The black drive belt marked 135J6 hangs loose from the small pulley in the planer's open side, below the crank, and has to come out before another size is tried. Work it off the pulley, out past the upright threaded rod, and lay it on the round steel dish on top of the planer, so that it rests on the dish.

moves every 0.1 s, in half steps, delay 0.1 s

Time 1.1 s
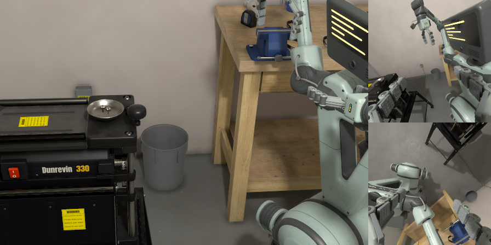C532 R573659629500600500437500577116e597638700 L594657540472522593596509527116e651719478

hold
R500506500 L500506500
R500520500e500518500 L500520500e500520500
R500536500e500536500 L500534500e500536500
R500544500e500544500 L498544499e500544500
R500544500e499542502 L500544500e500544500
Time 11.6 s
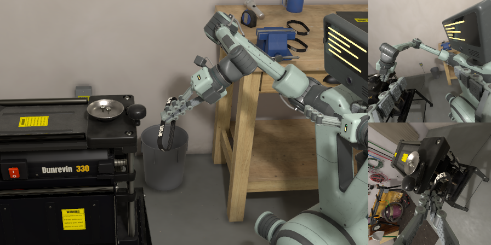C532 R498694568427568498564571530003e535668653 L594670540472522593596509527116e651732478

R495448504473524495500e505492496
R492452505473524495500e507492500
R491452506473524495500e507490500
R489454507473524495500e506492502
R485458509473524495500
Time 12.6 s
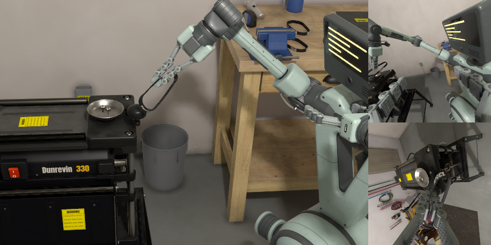C532 R490671573434575494570559460003e538663652 L594670540472522593596509527116e651732478

R469488516475528494500
R464494515477528495500
R463498517478530493500
R463502517478530493500
R462508516478528493500
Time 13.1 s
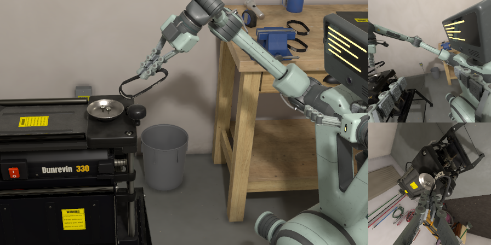C532 R481668577438578495558542430003e537664651 L594670540472522593596509527116e651732478

R460512518478528493500e489514498
R462514516478530493500e488516497
R462516516478530493500
R465518514478530493500
R466522512479530492500
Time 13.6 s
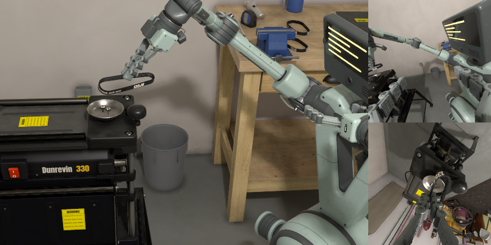C532 R470672582442581495537521410003e535667650 L594670540472522593596509527116e651732478

R470524507481528493500
R473526502481528493500
R479528499481528493500
R483530494483526494500
R486530491485522493500
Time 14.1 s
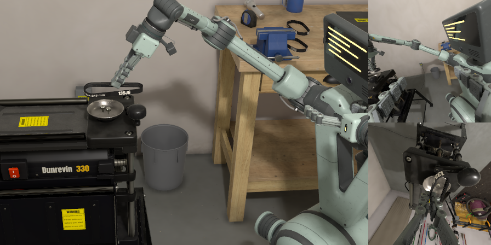C532 R463680583447585495511501401003e533670649 L594670540472522593596509527116e651732478

R494526491487518494500e498502496
R497520493492512497500
R499512497496506500500
R500508500
hold
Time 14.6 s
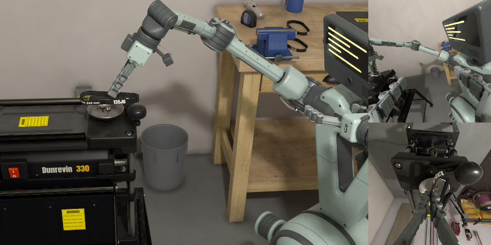C532 R461685581449586494499493400003e532672649 L594670540472522593596509527116e651732478

hold
hold
R500510500501500498500
R500520500
R500522500
R502518501
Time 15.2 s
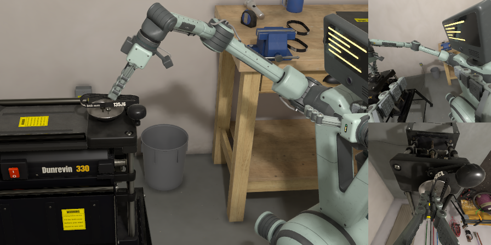C532 R461688581450587495499493400003e531673650 L594670540472522593596509527116e651732478

R502510501
R500506500
hold
hold
hold
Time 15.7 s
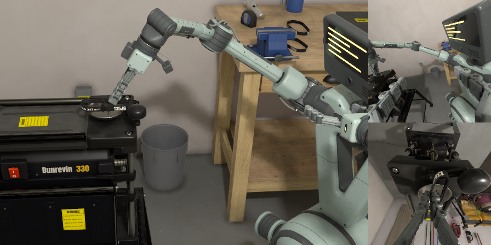C532 R462691581450587495499493400003e531674651 L594670540472522593596509527116e651732478

R500500500500500500510
R500498500500500500507
R500488500
R500474500
R506454502
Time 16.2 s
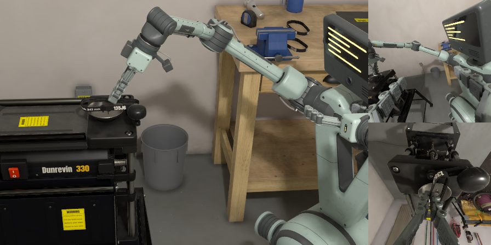C532 R462689581450587495499493400007e531673650 L594670540472522593596509527116e651732478

R513440501500500500540e513478480
R525432506e515474484
R532432509e521470490
R534442510e520474494
R529458507
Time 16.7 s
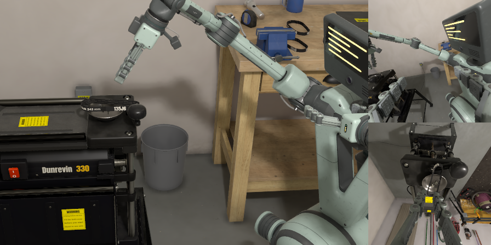C532 R468672583450587494499493400025e535666646 L594670540472522593596509527116e651732478

R516478505
hold
hold
hold
hold
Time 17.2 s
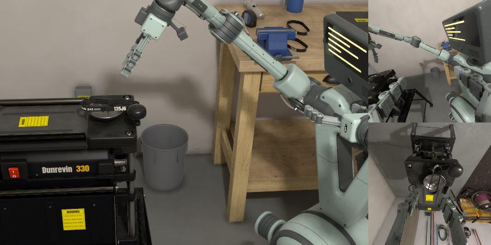C532 R470668583450587494499493400052e538664646 L594670540472522593596509527116e651732478

hold
hold
hold
hold
hold
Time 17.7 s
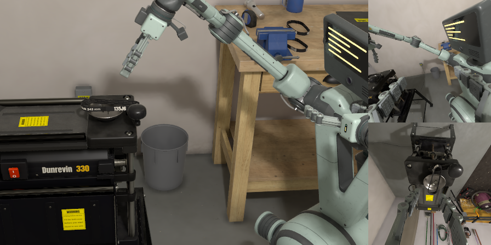C532 R470668583450587495499493400052e538664646 L594670540472522593596509527116e651732478

hold
hold
hold
hold
hold
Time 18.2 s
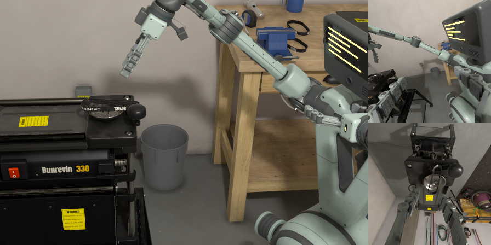C532 R470668583450587495499493400052e538664646 L594670540472522593596509527116e651732478

done
